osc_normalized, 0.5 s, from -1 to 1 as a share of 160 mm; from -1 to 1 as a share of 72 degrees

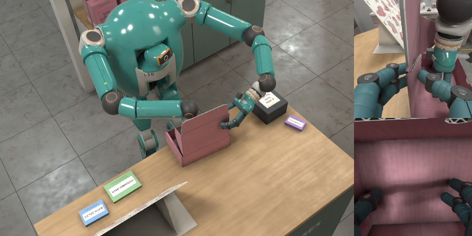R 515 -22 18, 0 1 -100, 0 100 1, 96, tips 0 -57 146, 12 62 146, -12 50 146. L 585 84 175, 11 -92 -39, -99 -8 -7, 7, tips 0 15 144, 12 -9 145, -12 -9 146. Base. Camera 1451 -442 1459, -59 23 -77, 45 89 -8

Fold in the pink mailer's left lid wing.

[0.180, -0.007, -0.003, 0.000, 0.000, 0.000, -0.47, 0.000, 0.062, 0.006, 0.000, -0.060, 0.010, 0.000, -0.038, 0.004, 0.141, 0.272, -0.002, 0.000, 0.000, 0.000, -0.03, 0.000, 0.218, 0.006, 0.000, -0.197, 0.010, 0.000, -0.188, 0.008, 0.000, 0.000, 0.000]
